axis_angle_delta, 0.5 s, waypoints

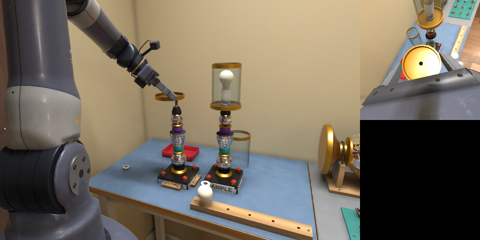R 515 31 326, 46 -54 -71, -76 -65 -1, 99. Base. Camera -122 -348 458, 84 45 -29, 46 -89 -4

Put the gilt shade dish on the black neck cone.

position: 1.4 -1.6 -0.7; rotation: -0.55 -0.79 0.28 0.3; gripper: 9.3
base: 0.0 0.0 0.0
